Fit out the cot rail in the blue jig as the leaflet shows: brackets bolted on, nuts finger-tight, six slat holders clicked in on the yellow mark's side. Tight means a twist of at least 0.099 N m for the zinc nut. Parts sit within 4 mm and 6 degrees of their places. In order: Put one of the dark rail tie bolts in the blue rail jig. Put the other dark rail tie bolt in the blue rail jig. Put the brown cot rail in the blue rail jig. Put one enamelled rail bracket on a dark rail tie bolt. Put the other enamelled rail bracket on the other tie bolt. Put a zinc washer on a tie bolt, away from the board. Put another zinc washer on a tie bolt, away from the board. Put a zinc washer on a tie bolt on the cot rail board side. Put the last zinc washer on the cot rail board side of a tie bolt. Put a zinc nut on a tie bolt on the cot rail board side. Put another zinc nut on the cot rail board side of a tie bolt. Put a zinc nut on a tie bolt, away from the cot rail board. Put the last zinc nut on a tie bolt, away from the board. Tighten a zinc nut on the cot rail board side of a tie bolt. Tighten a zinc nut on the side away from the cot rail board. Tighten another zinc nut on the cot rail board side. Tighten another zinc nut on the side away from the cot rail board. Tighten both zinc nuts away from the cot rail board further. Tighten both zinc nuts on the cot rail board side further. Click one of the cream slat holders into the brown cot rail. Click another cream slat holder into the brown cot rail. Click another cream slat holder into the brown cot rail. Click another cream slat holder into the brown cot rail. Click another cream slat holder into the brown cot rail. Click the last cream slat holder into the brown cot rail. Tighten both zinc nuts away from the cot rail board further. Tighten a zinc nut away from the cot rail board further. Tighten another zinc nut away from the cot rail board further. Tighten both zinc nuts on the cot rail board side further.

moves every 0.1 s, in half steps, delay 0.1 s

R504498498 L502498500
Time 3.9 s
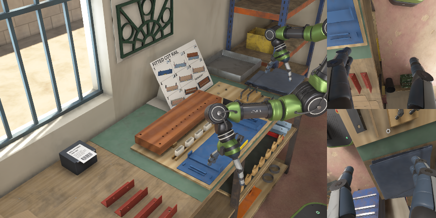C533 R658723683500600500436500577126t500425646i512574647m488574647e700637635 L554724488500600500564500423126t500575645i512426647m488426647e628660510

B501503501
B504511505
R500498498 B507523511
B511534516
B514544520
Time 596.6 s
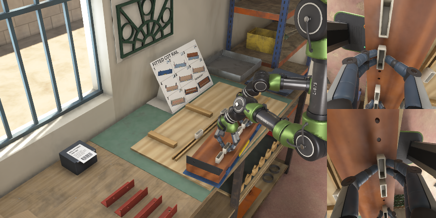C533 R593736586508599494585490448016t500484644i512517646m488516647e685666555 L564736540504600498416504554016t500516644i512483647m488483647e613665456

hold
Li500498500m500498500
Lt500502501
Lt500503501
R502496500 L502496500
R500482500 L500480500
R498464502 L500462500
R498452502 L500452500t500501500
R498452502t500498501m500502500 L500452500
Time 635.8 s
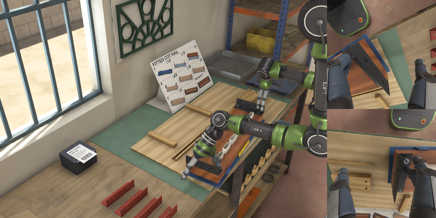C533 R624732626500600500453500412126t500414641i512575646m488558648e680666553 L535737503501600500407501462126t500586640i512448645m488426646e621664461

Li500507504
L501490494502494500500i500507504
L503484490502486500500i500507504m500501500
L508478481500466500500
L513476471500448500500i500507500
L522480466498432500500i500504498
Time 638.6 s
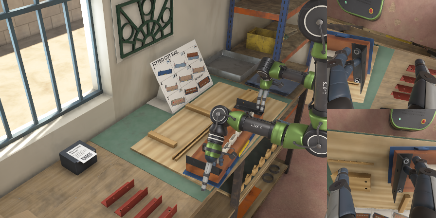C533 R624732626500600500453500412126t500414641i512575646m488558648e680666553 L542732494500600500453500412126t500586640i512424646m488446646e620664461

L504510496500492500500
L509522495500486500500
L509530495500486500500
L506530497500490502500
L502520498
L502510498
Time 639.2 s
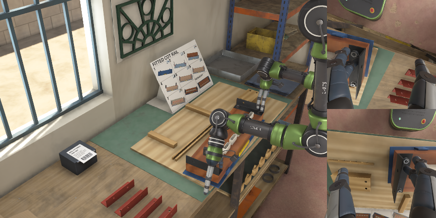C533 R624732626500600500453500412126t500414641i512575646m488558648e680666553 L543736494500600500460500409126t500586640i512424646m488446646e620665462

Lm500500501
hold
Lm500500502
Lm500499502
Li500505500m500495501
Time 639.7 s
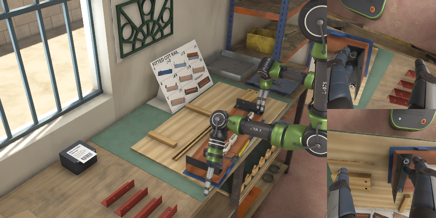C533 R624732626500600500453500412126t500414641i512575646m488558648e680666553 L543737494500600501460501408126t500586640i512424646m488446647e620665462

Li500507501m500494501
Li500508501m500492500
Li500511502m500490500
Li500514503m500489499
L502506498496500500500i500518503m500487498
Li500521504m500484497
Li500523503m500481495
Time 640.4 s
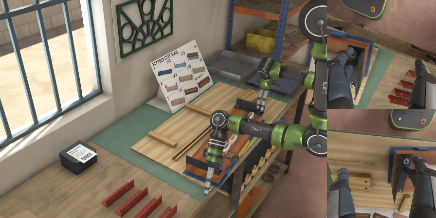C533 R624732626500600500453500412126t500414641i512575646m488558648e680666553 L543737494500600502460501408126t500586640i512433646m488442648e620665462

Li500526503m500478494
Li500526503m500476492
Li500526502m500475491
Li500525501m500475491
R500500500 Lm500475491
hold
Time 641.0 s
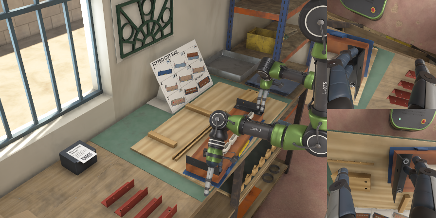C533 R624732626500600500453500412126t500414641i512575646m488558648e680666553 L543737493501600502460502408126t500586640i512440647m488441648e620665462

L500506502496504502500
L491506505496520502500
L481506512496540502500
L474506517498556504500
L473506521498562504500
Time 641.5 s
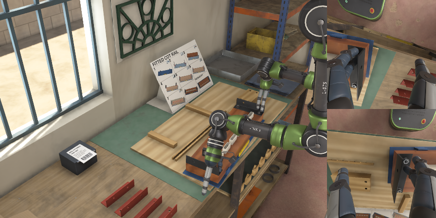C533 R624732626500600500453500412126t500414641i512575646m488558648e680666553 L541737494501600501452502412126t500586640i512441647m488442648e620665462

L475506523498564504500
L477506526498564504500m500475492
L479506528498564504500
L483506528498562504500
L487502523500548504500
